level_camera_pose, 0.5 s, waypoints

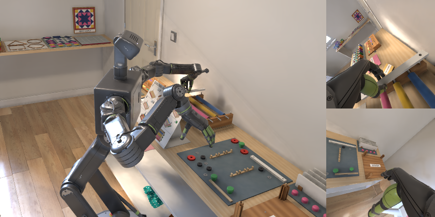R 175 686 1127, 0 100 0, 98 0 -20, 96, tips 15 -12 123, 21 106 124, 4 106 125, -13 107 122, -28 104 102. L 226 905 2159, 0 100 0, 48 0 -88, 16, tips 16 -30 124, 24 -61 125, 6 -60 125, -10 -43 56, -22 -41 51. Base. Camera 1857, 3 44 90, 100 -6 0
R544671532500600500598500480096t500500500i500500500m500500500r500500500l500500500 L556726790500600500548500412016t500500500i500500500m500500500r500500500l500500500 B500500500

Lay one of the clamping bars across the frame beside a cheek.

L555728790502600501546500411001t500489497i499505499m500507497l501501501
